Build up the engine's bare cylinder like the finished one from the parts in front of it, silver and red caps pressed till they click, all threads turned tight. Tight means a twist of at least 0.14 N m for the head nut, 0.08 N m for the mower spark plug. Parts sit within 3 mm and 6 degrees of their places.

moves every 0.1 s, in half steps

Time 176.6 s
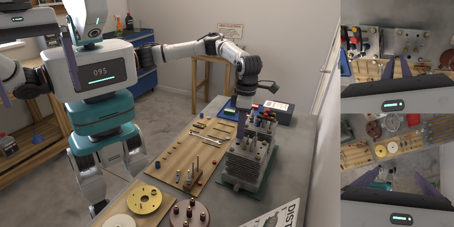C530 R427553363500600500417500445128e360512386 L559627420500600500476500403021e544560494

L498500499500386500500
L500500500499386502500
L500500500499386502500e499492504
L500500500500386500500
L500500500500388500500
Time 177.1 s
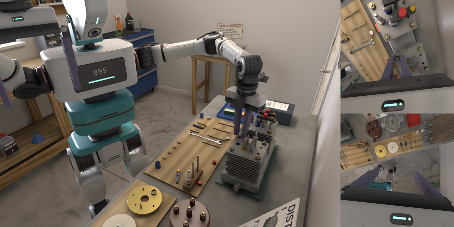C530 R427553363500600500417500445128e360512386 L559627420500600500574500433021e544558494

L500500500500388500500
L500500500500386500500
L500500500500386500500e498490499
L500500500500386500500
L500500500500386500500
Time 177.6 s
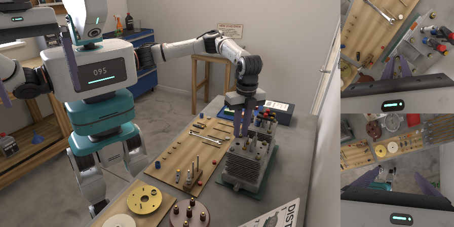C530 R427553363500600500417500445128e360512386 L559627420500600500594500533021e544557494

L500500500500386500500
L500500500500386500500
L500500500500388500500e497490501
L500500500500388500500
L500500500500386500500
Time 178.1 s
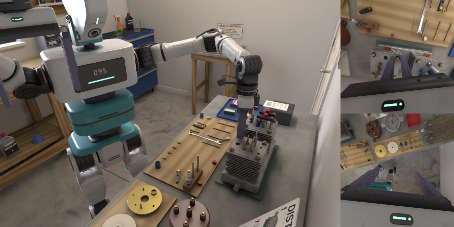C530 R427553363500600500417500445128e360512386 L559627420500600500516500599021e543556494

L500500500500386500500
L500500500500386500500e498488495
L500500500500390500500
L500500500500410500500
L500500500500436500479
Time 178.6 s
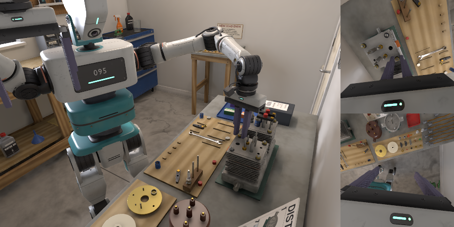C530 R427553363500600500417500445128e360512386 L559628420500600500428500570021e543554494

L500500500500466500500
hold
L500500500
L500500500500500500500
hold
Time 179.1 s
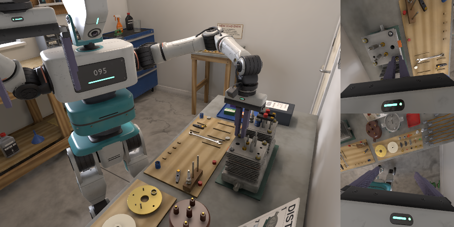C530 R427553363500600500417500445128e360512386 L559628420500600500422501563012e543554494

L500500500500506500500
L500500500500532500500
L500500500500562500500
L500500500500586500500
L500500500500604500500
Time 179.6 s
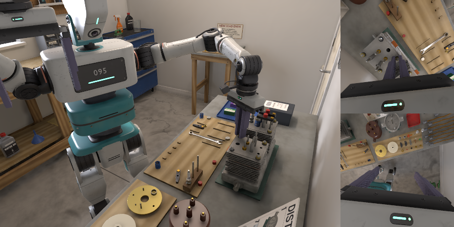C530 R427553363500600500417500445128e360512386 L559628420500600500464500593012e543555494

L500500500500612500500e501502498
L500500500500614500500
L500500500500614500500
L500500500501612498500
L500500500501612498500
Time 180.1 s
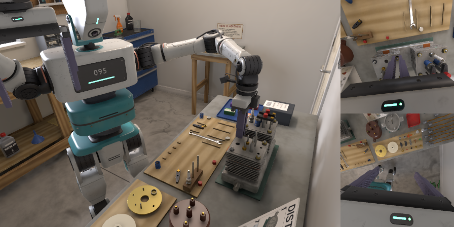C530 R427553363500600500417500445128e360512386 L559628420500600500565500576012e544557494

L500500500500614500500e500500500
L500500500500614500500
L500500500500614500500
L500500500500614500500
L500500500500614500500
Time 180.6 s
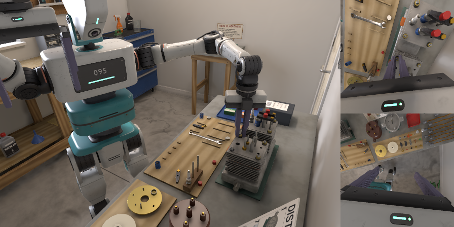C530 R427553363500600500417500445128e360512386 L559628420500600500598500479012e544558494

L500500500500612500500e500500500
L500500500500612500500
L498500499500614500500
L498500499500614500500
L500500500500614500500
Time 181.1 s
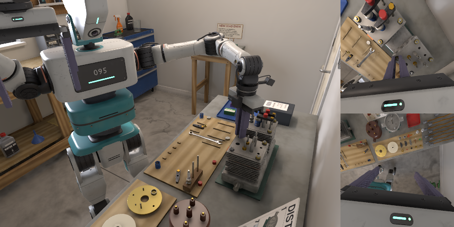C530 R427553363500600500417500445128e360512386 L559628420500600500528500404012e544560494

L500500500500614500500e499500502
L500500500500614500500
L500500500500614500500
L500500500500612500500
L500500500500608500500
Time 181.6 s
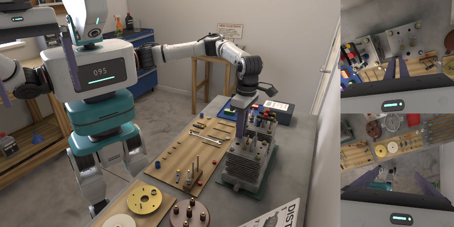C530 R427553363500600500417500445128e360512386 L559628420500600500429500429012e544561494

L500500500500590500500e499498502
L500500500500564500500
L500500500500534500500
L500500500498512499500
hold
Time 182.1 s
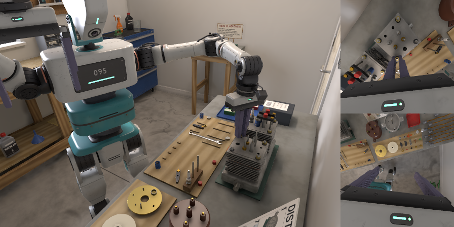C530 R427553363500600500417500445128e360512386 L559628420500600500407500463012e544561494

hold
L500500500500500500510
L500500500500500500509
hold
hold
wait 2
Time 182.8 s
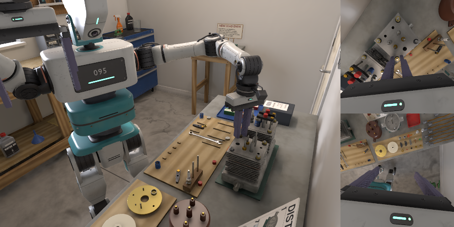C530 R427553363500600500417500445128e360512386 L559628420500600500407500463021e544561494

L500500500500494500500
L500500500500468500500
L500500500500438500500
L500500500500412500500
L500500500500396500500
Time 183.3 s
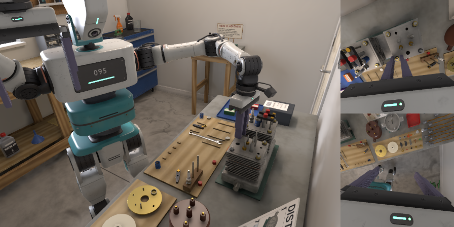C530 R427553363500600500417500445128e360512386 L559628420500600500438500421021e545561494

L500500500500388500500e498490499
L500500500500386500500
L498498499500386500500
L500500500499386502500
L500500500499386502500
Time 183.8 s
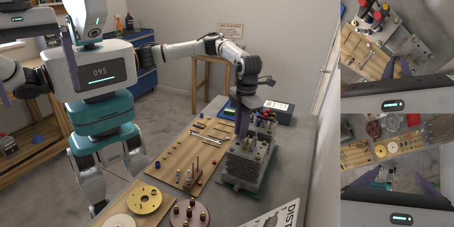C530 R427553363500600500417500445128e360512386 L559628420500600500540500408021e544560494

L500502500500386500500e498490499
L500500500500388500500
L500498500500388500500
L500500500500386500500
L500500500500386500500
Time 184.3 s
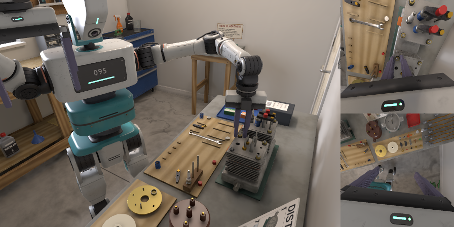C530 R427553363500600500417500445128e360512386 L559628420500600500600500492021e544558494

L500500500500386500500e498492499
L500500500500386500500
L500500500500386500500
L500500500500386500500
L500500500500386500500e497488501
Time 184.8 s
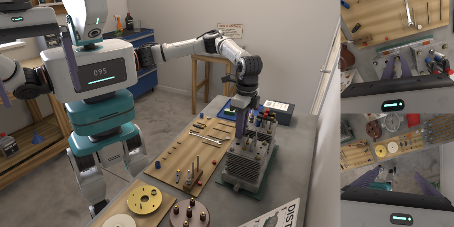C530 R427553363500600500417500445128e360512386 L559628420500600500554500584021e544557494

L500500500500388500500
L500500500500388500500
L500500500500386500500
L500500500500386500500
L500500500500390500500e498492499
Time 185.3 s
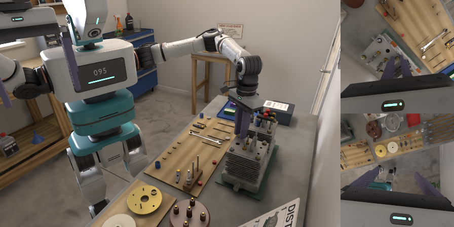C530 R427553363500600500417500445128e360512386 L559628420500600500452500588021e543555494

L500500500500410500500
L500500500500436500479
L500500500500466500500
L500500500
hold
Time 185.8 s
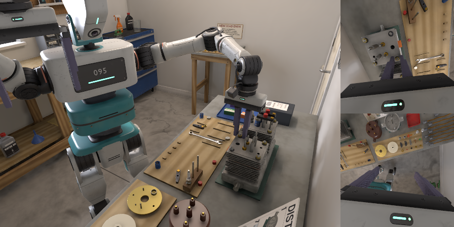C530 R427553363500600500417500445128e360512386 L559628420500600499422501562014e543554494

hold
hold
L500500500500504500500
L500500500500530500500
L500500500500560500500
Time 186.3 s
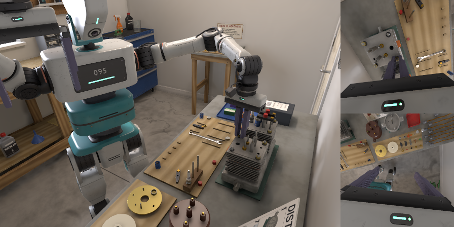C530 R427553363500600500417500445128e360512386 L559628420500600500433500574012e543554494

L500500500500586500500
L500500500500604500500e500500500
L500500500500610500500
L500500500500612500500
L500500500500612500500
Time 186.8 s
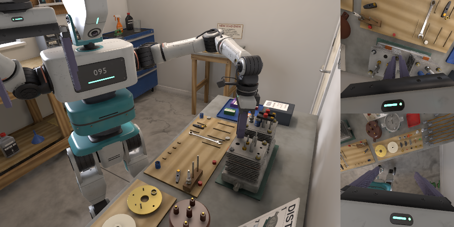C530 R427553363500600500417500445128e360512386 L559628420500600500525500597012e544556494

L500500500500612500500
L500500500500612500500e500502500
L500500500498612499500
L500500500498612499500
L500500500500612500500
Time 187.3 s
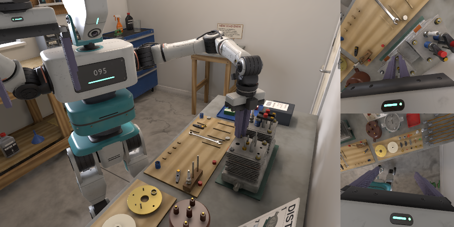C530 R427553363500600500417500445128e360512386 L559628420500600500597500526012e544558494

L500500500500612500500
L500500500500612500500e500500500
L500500500500612500500
L498502499500612500500
L498502499498612499500
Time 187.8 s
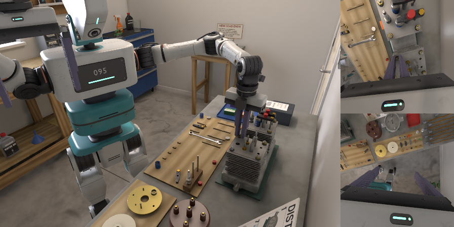C530 R427553363500600500417500445128e360512386 L559628420500600500570500428012e544559494

L498502499500612500500
L498502499500612500500e500500500
L498502499500612500500
L498502499500612500500
L498502499500608500500
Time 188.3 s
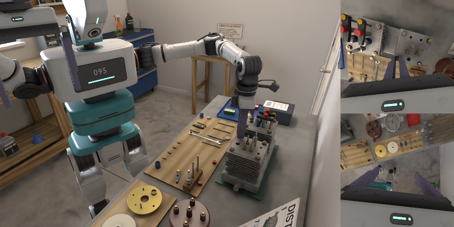C530 R427553363500600500417500445128e360512386 L559628420500600500473500404012e544560494

L498502499500590500500
L500502500500568500500
L500502500500538500500
L500500500500514500500
hold
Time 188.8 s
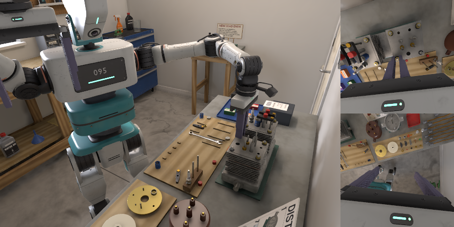C530 R427553363500600500417500445128e360512386 L559628420500600500437500422013e545561494

hold
L500500500500502500510
L500500500500502500508
hold
hold
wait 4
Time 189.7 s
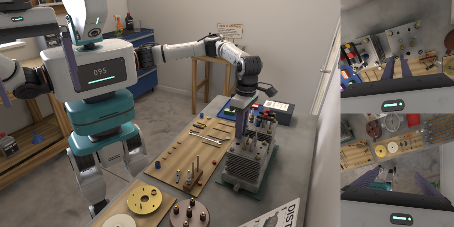C530 R427553363500600500417500445128e360512386 L559628420500600500437500423021e545561494

L499482504500494500500e498488506
L496464511500484500500e497480514
L487466536500470500500
L481480565500456500500
L473500594500442500500
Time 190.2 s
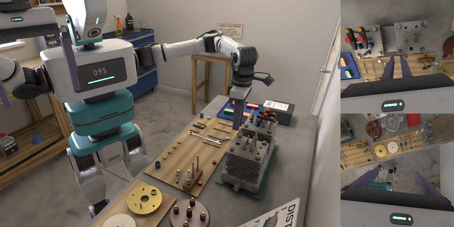C530 R427554363500600500417500445128e360512386 L556622428501600500455500411021e544559502

L464520612499432502500
L461536620499426502500
L461542620501424503500
L462550618501424503500
L463556616502426501500
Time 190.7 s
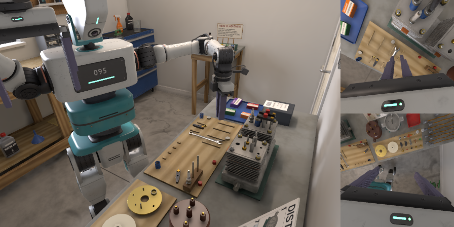C530 R427553363500600500417500445128e360512386 L547631460501600499522499402021e538570535

L464560612502426501500
L465564609501426503500e423548596
L467568597501430503500e418550585
L473568580502438501500
L484558551502456501500
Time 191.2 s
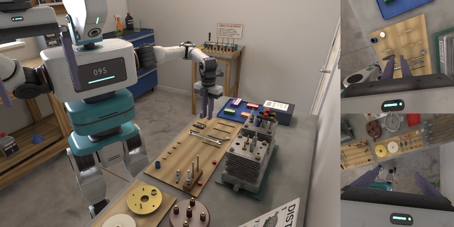C530 R427553363500600500417500445128e360512386 L538647485500600499574499433021e517582560

L491544524502476501500
L498524506500490500500
L502508501
hold
hold
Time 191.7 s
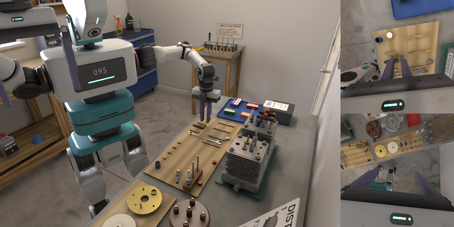C530 R427553363500600500417500445128e360512386 L537655490500600500584499446021e514582562

hold
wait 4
L500504500
L502510501
L502518501
L500520500
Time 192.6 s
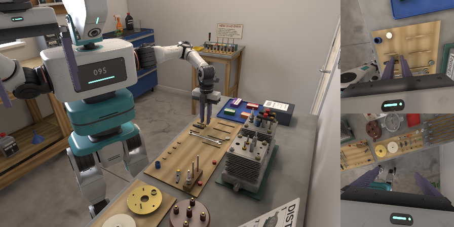C530 R427553363500600500417500445128e360512386 L537658490500600500584500446021e515582562

L500520500
L501516498
L500512500
L500508500
hold
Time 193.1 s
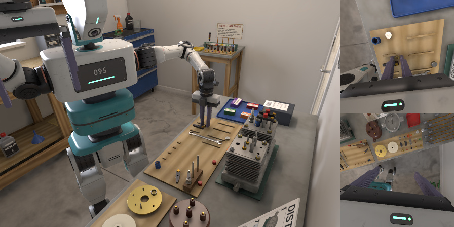C530 R427553363500600500417500445128e360512386 L537661490500600500584499446021e515581561

L499502497
hold
hold
L498504499
L498506499
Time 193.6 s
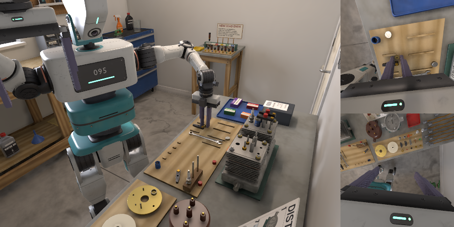C530 R427553363500600500417500445128e360512386 L537662490501600500584499446021e516581561

L500506500
L500506500
hold
L501502498
L501500498499500502479
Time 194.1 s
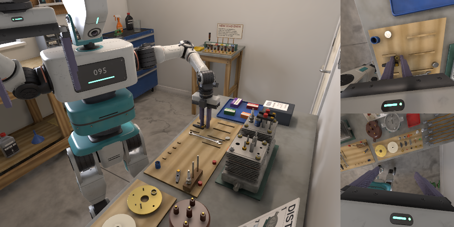C530 R427553363500600500417500445128e360512386 L537663490500600500584500446021e516581561

L500500500
hold
hold
hold
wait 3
L500478500e495508502
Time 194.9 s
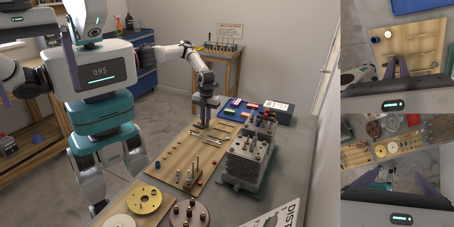C530 R427553363500600500417500445128e360512386 L537663490500600499584500446013e516581561

L501450498500494500500e492512504
L501424492502460501500e503508497
L502406482502424501500e518504485
L505400462502404501500e541494468
L508404443502396501500e564474446
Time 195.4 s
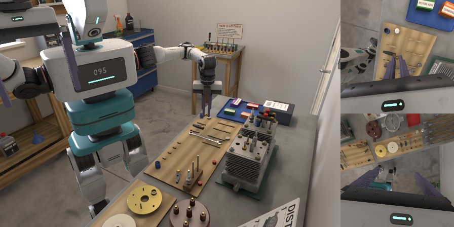C530 R427553363500600500417500445128e360511386 L537642485500600499600500492013e519583558

L511414423502394501500e577456428
L511426410500394500500
L512436400500394500500
L514448397500394500500
L514458390498394499500e544444401
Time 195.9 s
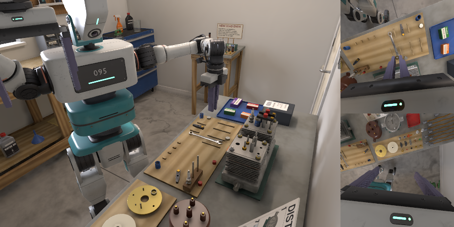C530 R427553363500600500417500445128e360512386 L540622461499600501561500580013e538569534

L515466388498394499500e533442395
L517472387498392499500e523446394
L515480386498392499500
L516486385499394497500
L514492384499394497500
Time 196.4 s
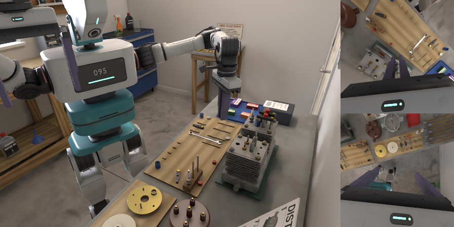C530 R427553363500600500417500445128e360512386 L544615430499600501465499594013e544556504

L516502385498394499500
L516512391498400499500
L514522414498416499500
L508530441499436497500e486500444
L506536470498464499500
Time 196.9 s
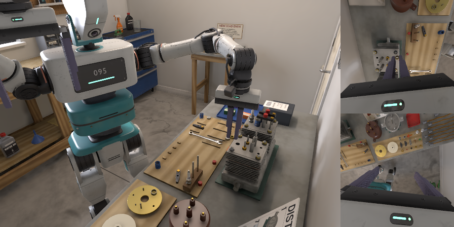C530 R427554363500600500417500445128e360512386 L547619404500600500407500536013e540553479

L503536491498486499500
L502524501
hold
hold
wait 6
L500502500
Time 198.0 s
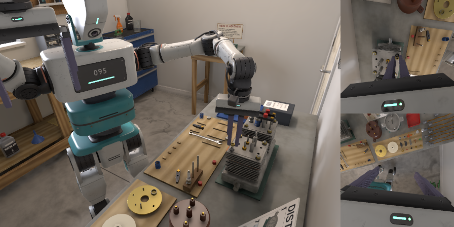C530 R427553363500600500417500445128e360512386 L548624403500600500405500531013e540555478

L500504500
L498506499
L500508500
L500508500
L500508500
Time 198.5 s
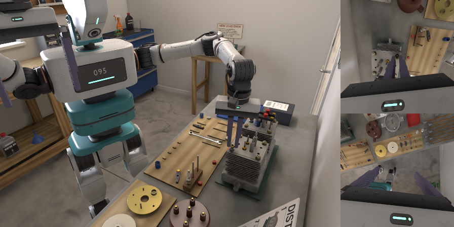C530 R427553363500600500417500445128e360512386 L548625403500600500405500531013e540556478

L500508500
L500506500
L500506500
L500506500
hold
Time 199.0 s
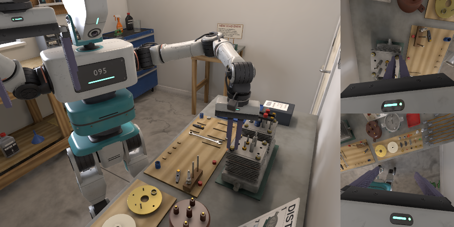C530 R427553363500600500417500445128e360512386 L547627403500600500405500531013e540556478

hold
L502504501500530500500
L503504499500564500500
L503502499501590498500
L503502497501608498500
